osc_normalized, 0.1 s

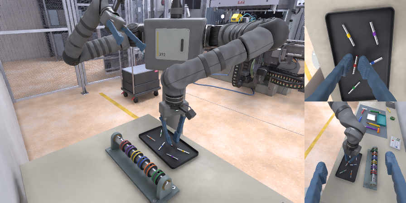R 417 -82 374, 39 74 -55, 92 -25 31, 124. L 510 109 33, 1 0 -100, 63 -78 1, 13. Camera 1095 233 480, -85 -30 -43, -32 95 -1

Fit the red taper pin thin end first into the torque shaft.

[0.000, 0.000, 0.000, 0.000, 0.000, 0.000, -1.00, 0.003, -0.003, -0.027, 0.005, 0.005, 0.000, 0.79]
